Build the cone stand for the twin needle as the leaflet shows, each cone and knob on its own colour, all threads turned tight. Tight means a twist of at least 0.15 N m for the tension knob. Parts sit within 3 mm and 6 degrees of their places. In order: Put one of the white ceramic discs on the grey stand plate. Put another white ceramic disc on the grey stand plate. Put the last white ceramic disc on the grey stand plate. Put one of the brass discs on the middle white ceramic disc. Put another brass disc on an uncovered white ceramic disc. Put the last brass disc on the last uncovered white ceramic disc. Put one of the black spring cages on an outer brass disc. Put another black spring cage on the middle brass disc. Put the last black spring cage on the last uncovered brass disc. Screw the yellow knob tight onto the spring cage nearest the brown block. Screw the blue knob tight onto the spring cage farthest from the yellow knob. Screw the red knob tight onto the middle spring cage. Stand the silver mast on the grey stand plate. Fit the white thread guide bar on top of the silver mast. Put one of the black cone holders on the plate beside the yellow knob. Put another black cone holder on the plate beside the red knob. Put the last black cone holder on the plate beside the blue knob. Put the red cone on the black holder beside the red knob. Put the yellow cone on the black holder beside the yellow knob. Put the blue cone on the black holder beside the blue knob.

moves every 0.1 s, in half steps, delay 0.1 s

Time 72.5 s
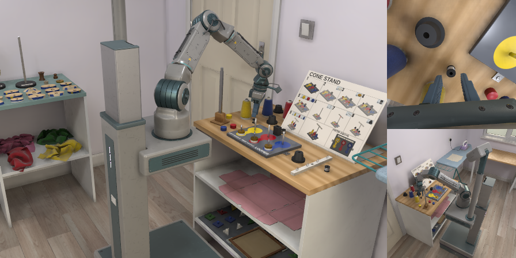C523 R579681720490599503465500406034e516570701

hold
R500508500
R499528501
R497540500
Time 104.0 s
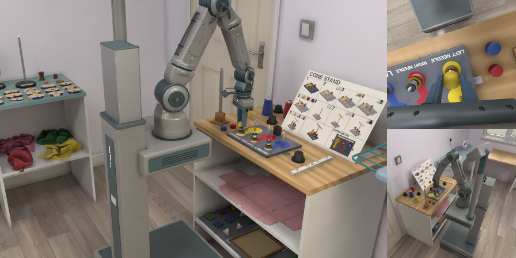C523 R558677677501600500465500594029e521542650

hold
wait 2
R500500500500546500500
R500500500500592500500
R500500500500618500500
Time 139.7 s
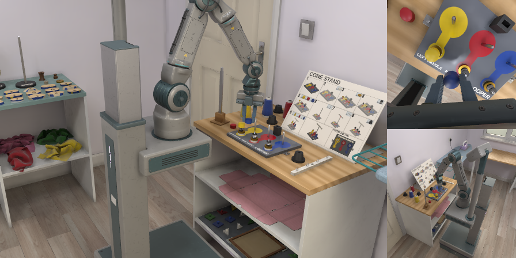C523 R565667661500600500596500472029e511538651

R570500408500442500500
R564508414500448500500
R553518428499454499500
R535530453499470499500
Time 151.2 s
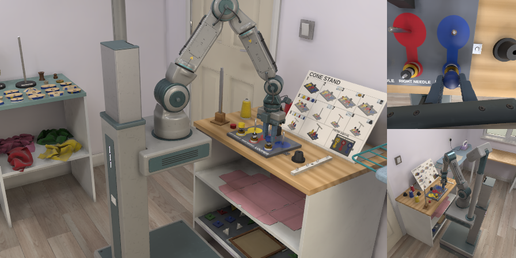C523 R582677639501600500556500417029e530547651

R500500500500616500500
R500502500500616500500
R500502500500616500500
R500502500500614500500e499518548
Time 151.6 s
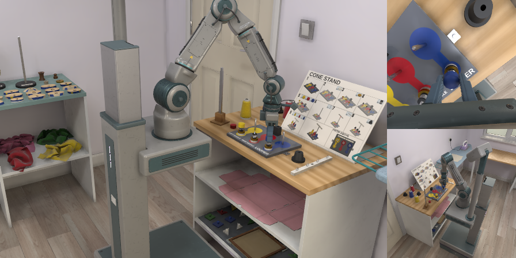C523 R582677639500600500480500402029e530549659

R500502500499616501500
R500502500499616501500
R500502500500616500500
R500502500500616500500
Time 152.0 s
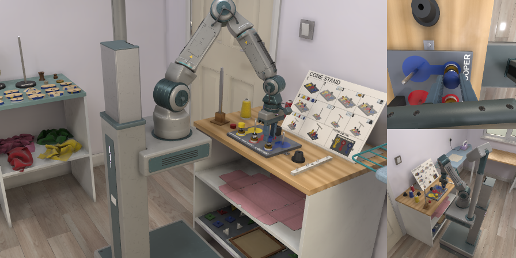C523 R582677639500600500416500446029e530553668

R500502500499616501500
R500502500499616501500e502534554
R499502499499616501500
R499502499499616501500
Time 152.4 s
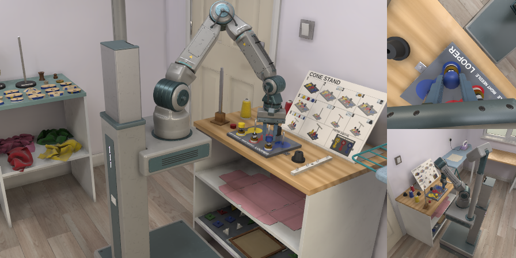C523 R582677639501600500403501523029e530558677

R499502499499616501500
R499502499500616500500e502542545
R499502499500616500500
R499502499499616501500
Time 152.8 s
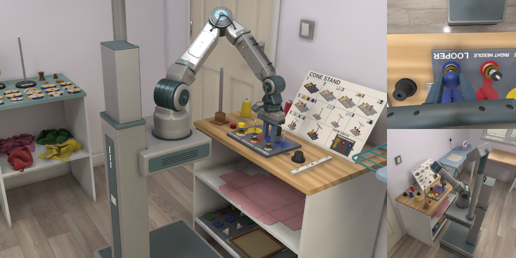C523 R582677639501600500449500586029e530565687

R499502499500616503500
R499502499499616501500e503542535
R499502499500616500500
R500502500500608500500e502542531
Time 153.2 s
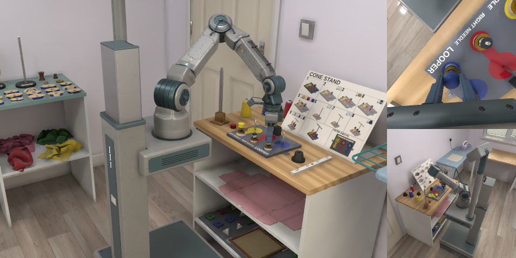C523 R582677639501600500526500597029e530573694

R500502500500572500500
hold
hold
hold
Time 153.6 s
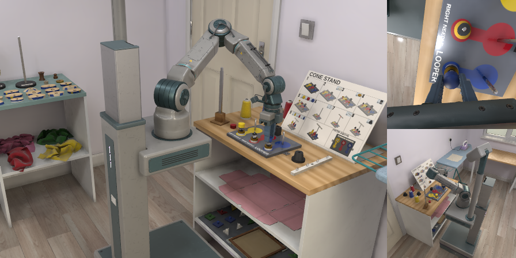C523 R582677639501600500563499578029e530579698

R500502500500500500512
hold
hold
hold
R499500499500476500500
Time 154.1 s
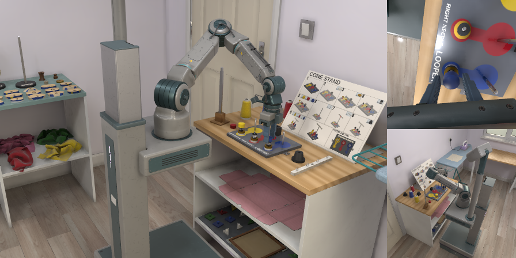C523 R582677639501600500563499578041e530579698

R499500499500432500500
R500500500500398500500
R500498500500384500500e499464470
R500498500500384500500
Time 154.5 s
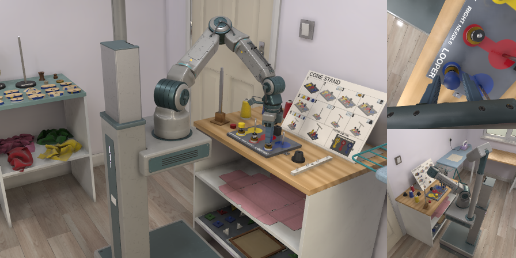C523 R582677639501600500529500596041e530574695

R500500500500384500500
R500500500500382500500
R500500500500382500500e501462460
R500498500501382499500
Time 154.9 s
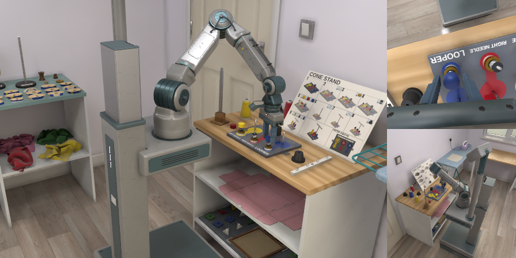C523 R582677639500600500451500587041e530567688

R500500500501384499500
R500500500500384500500e500468456
R500500500500384500500
R500498500500382500500
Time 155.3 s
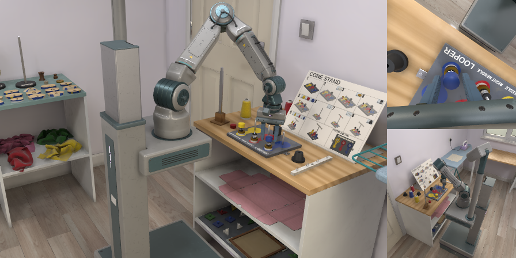C523 R582677639501600500403501525041e530559679

R500498500500384500500e500474453
R500500500500384500500
R500500500500384500500
R499498499501382501500e502480456
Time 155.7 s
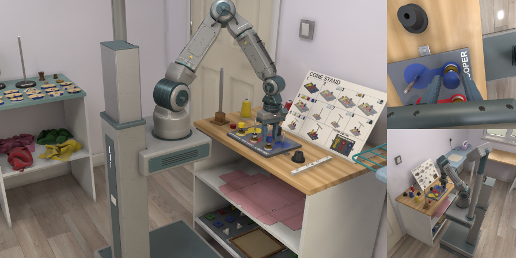C523 R582677639500600500415500447041e530554670

R500498500501382501500
R501500501500384500500
R500500500501384499500
R499500499501384499500
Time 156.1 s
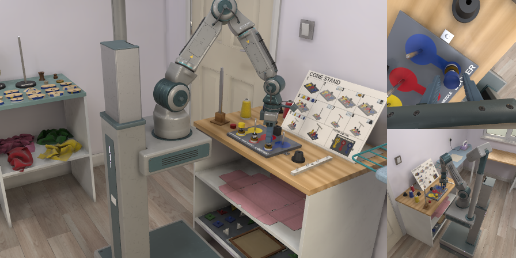C523 R582677639500600500480500402041e531550661

R500500500500384500500
R500500500500384500500
R500500500500382500500e499494467
R500498500500384500500
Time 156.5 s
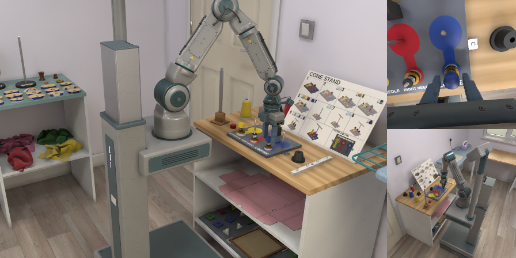C523 R582677639500600500557499417041e531548652

R500500500500384500500
R500500500500384500500
R500500500500384500500
R500498500500384500500
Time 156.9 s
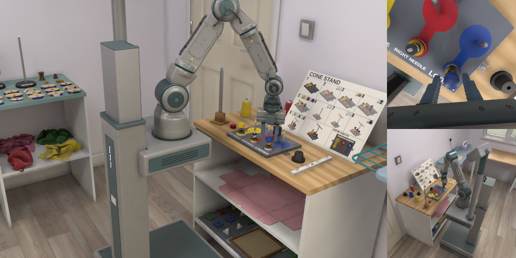C523 R582677638500600500599499484041e531547645

R500500500500384500500
R500500500500384500500
R500500500501382501500
R500500500501382501500e505500468
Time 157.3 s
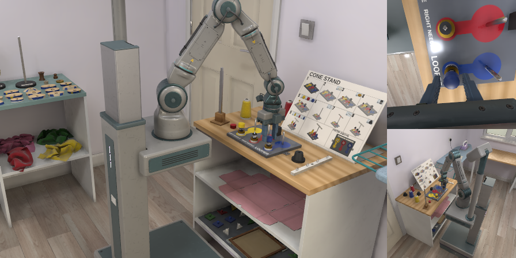C523 R582677639501600499580500560041e531546637

R500500500500384500500
R499500501501408499500e502500462
R500500500500450500500
hold
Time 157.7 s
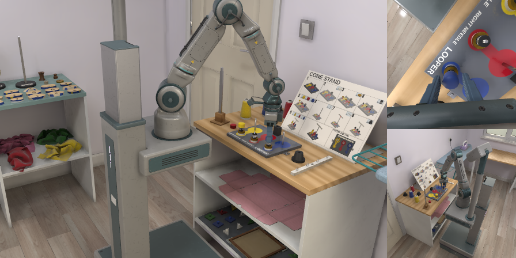C523 R582677639501600500516500599041e532546631

hold
R499498501501502499460
hold
hold
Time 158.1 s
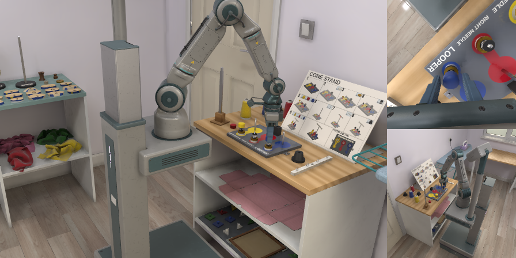C523 R582677639501600500510500600036e532546629

R500500500
hold
hold
R500500500500544500500
R500500500500590500500
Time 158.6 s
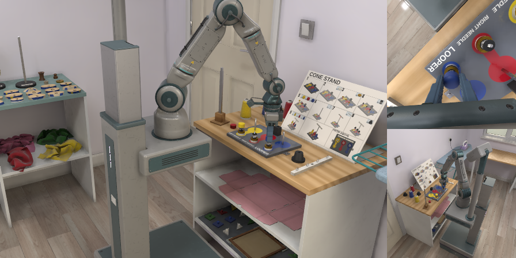C523 R582677639501600500511500599028e532546629

R500500500500616500500
R500500500500616500500
R500500500500616500500
R500500500500616500500
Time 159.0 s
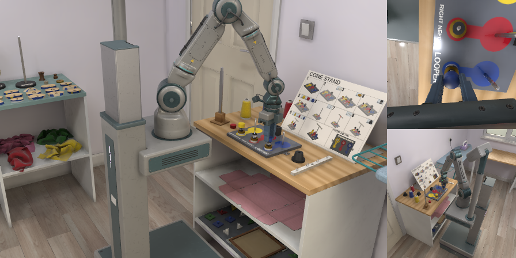C523 R582677639501600500578499563028e531546635

R500500500500618500500
R500500500500618500500
R500500500500616500500
R500500500500616500500e499506542
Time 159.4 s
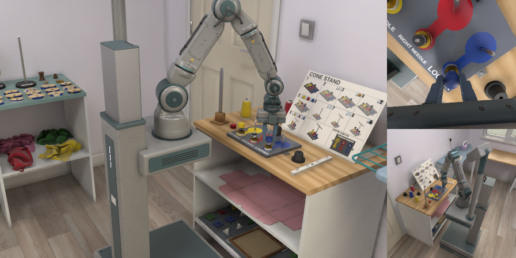C523 R582677639501600500599499487028e531546641

R500500500500616500500
R500502500500616500500
R500502500500616500500
R500502500499618501500
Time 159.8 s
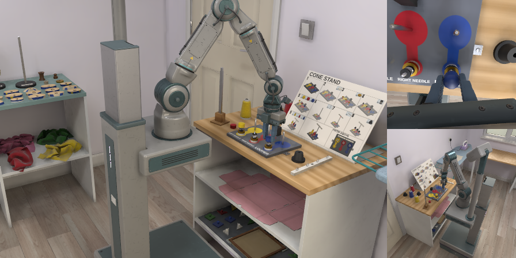C523 R582677639501600500560499420028e531547649

R500502500499618501500
R500502500500616500500
R500502500500616500500e499516545
R500502500500616500500
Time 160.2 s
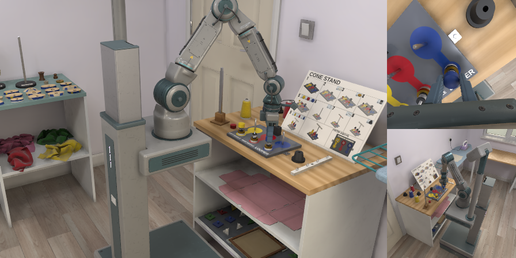C523 R582677639500600500483500401028e531549657

R500502500500616500500
R500502500500616500500
R500502500500618500500
R500502500499618501500e500526552
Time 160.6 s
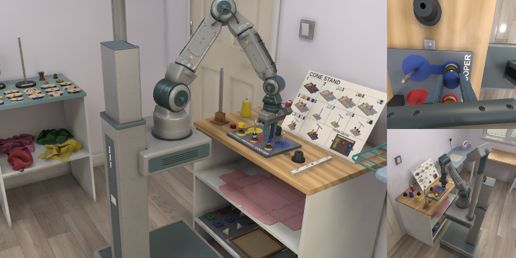C523 R582677639500600500417500444028e530552666

R500502500499616501500
R500502500499616501500
R500502500500616500500e502534551
R499502499500618500500
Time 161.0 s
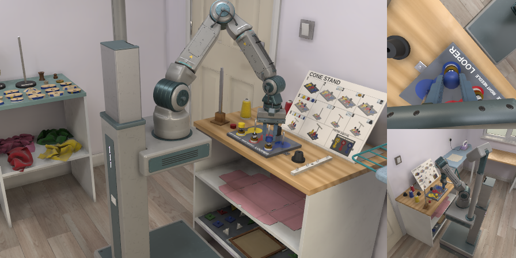C523 R582677639501600500402501521028e530557675

R499502499499618501500
R499502499499618501500
R499502499500616503500
R499502499500616500500e503542544
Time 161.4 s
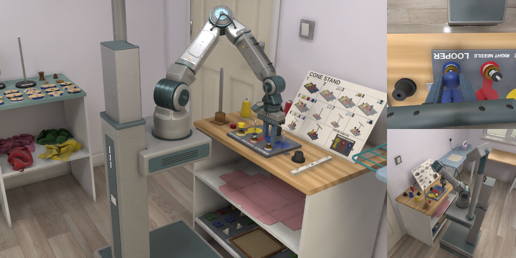C523 R582677639501600500448500585028e530564685

R499502499500616500500
R499502499500618500500
R499502499499618501500
R500502500499610501500e502542531
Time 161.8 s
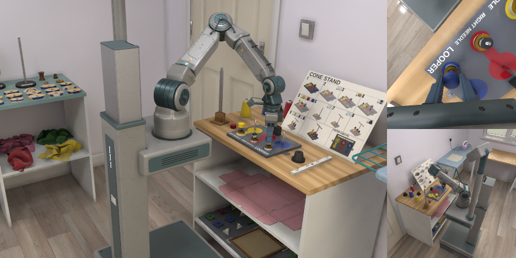C523 R582677639501600500525500597028e530571693

R500502500500572500500
R500502500500530500500
hold
hold
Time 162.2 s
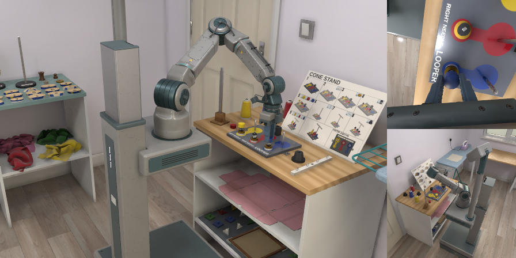C523 R582677639501600500563499578028e530577697

R500502500500500500512
hold
hold
R499500499
R499500499500492500500
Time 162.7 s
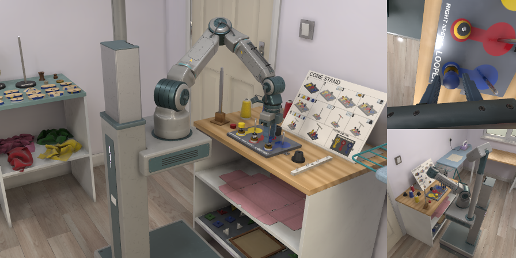C523 R582677639501600500563499578040e530577697

R500500500500454500500
R500500500500412500500e501474477
R500500500500388500500
R500500500500384500500
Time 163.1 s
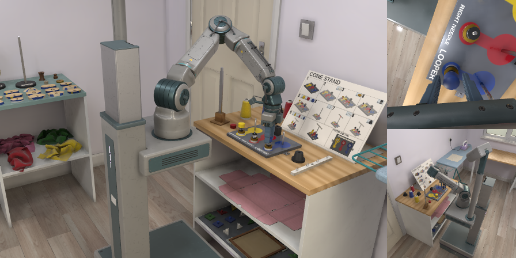C523 R582677639501600500538500593040e530574695

R500498500500382500500
R500498500500382500500e499464462
R500500500500382500500
R500500500500382500500
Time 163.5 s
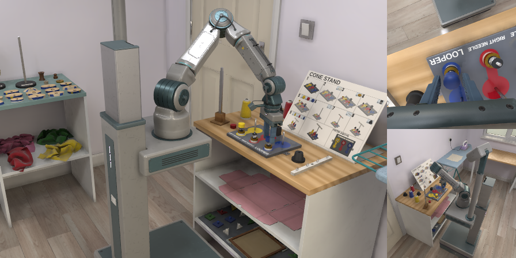C523 R582677639501600500459500591040e530566687

R500500500500382500500
R500498500500382500500e501468455
R500500500500382500500
R500500500500382500500
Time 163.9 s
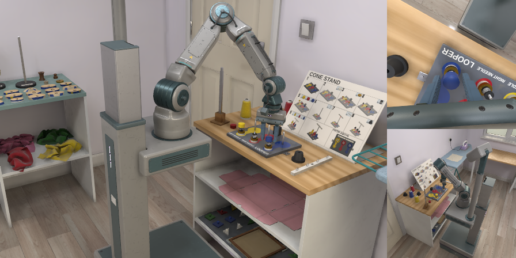C523 R582677639500600500406501533040e530559678

R500500500501382501500
R500498500501382501500e501476455
R500498500501382499500
R500500500501382499500
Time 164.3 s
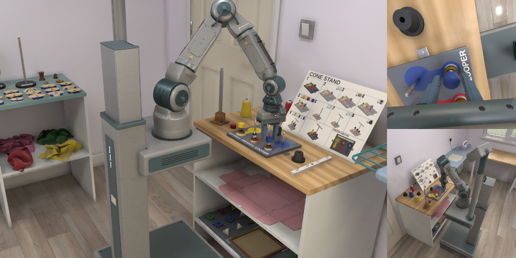C523 R582677639500600500411500454040e530554669

R500500500500384500500
R500500500500384500500
R500498500500382500500e502488462
R499498499500382500500
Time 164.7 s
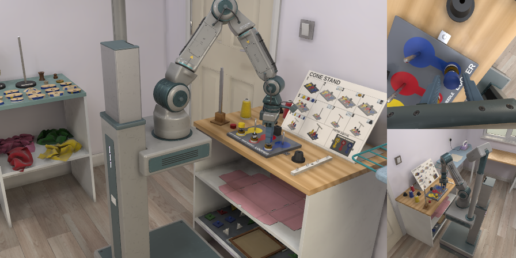C523 R582677639501600500472500404040e531550659

R500500500500382500500
R500500500500382500500
R500500500500382500500
R500500500500384500500
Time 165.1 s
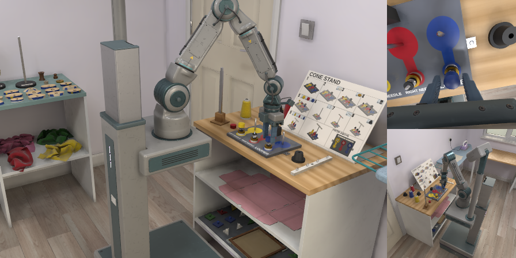C523 R582677639501600500551499414040e531547651

R500500500500384500500
R500500500500384500500
R500500500500382500500e501498469
R500500500500382500500
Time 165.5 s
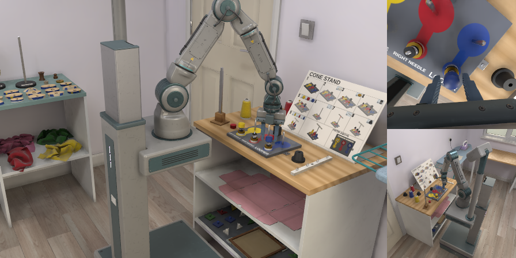C523 R582677639501600499597499478040e531546643

R500498500500382500500
R500498500500384500500
R499500499500384500500
R500502500501382501500
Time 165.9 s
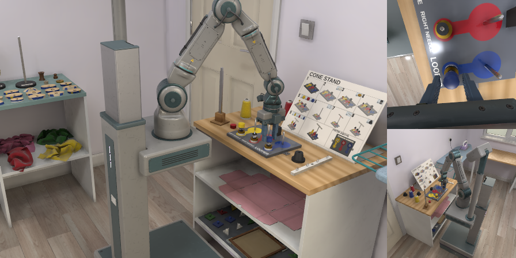C523 R582677639501600500583499556040e531546637

R500500500501382501500
R500500500500390500500
R500500500500428500500
R500500500500470500500
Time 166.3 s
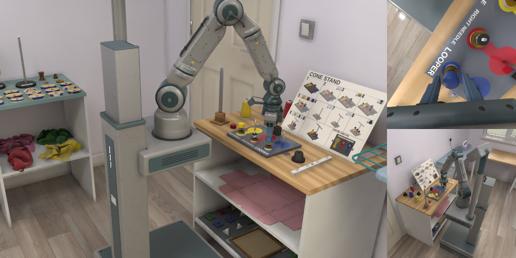C523 R582677639501600500518500598040e532546629

hold
R500498500500500500460
hold
hold
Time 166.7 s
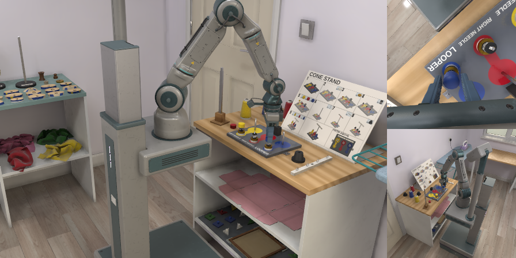C523 R582677639500600500505500600029e532546628

hold
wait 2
R500500500500544500500
R500500500500588500500
R500500500500614500500
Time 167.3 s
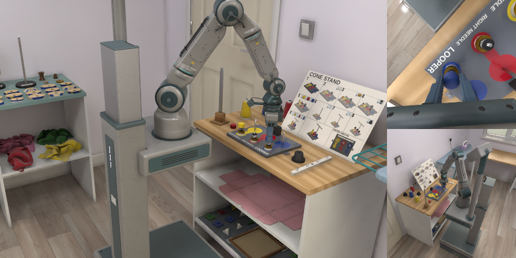C523 R582677639500600500523500597029e532546628

R500500500500616500500
R500500500499614499500
R500500500499614499500
R500500500500614500500
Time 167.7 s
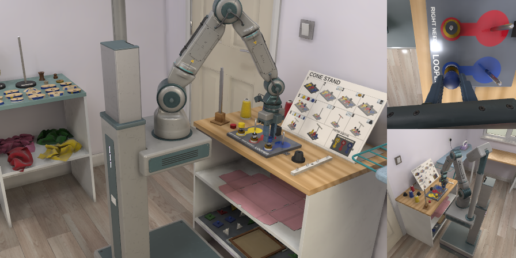C523 R582677639501600500585500552029e532546635

R500500500500614500500
R500500500500614500500
R500500500500614500500
R500500500500616500500
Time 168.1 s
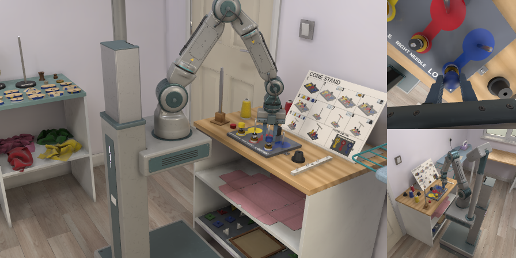C523 R582677639501600500597499476029e531546641

R500500500499616501500
R500500500499614501500
R500500500500614500500
R500500500500614500500e498510544
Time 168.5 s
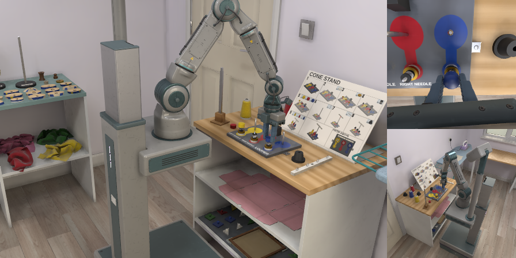C523 R582677639500600500551500414029e531547648

R500500500500614500500
R500502500499614501500
R500502500499614501500
R500502500500614500500
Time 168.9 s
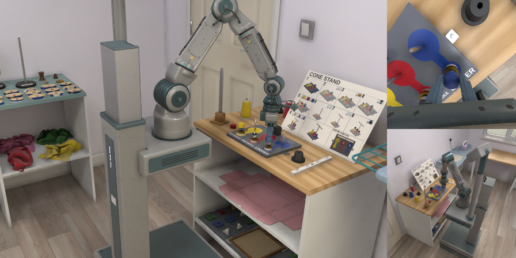C523 R582677639500600500475500403029e531549656

R500502500500614500500
R500502500499614501500
R500502500499616501500e500522552
R500502500499616501500
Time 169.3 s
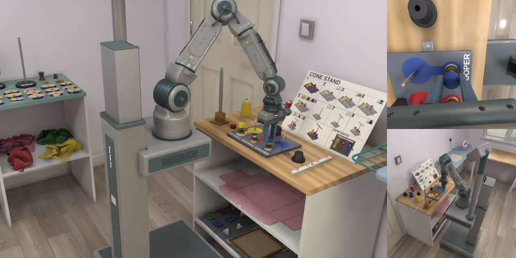C523 R582677639500600500414500450029e530552664

R500502500499614501500
R500502500499614501500
R500502500499610501500
R500502500499594501500e500528544
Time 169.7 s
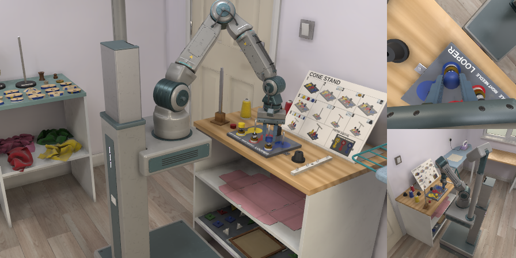C523 R582677639501600500404500526029e530556674

R500502500500574500500
R500502500500564500500
R500502500500556500500
R500502500500538500500
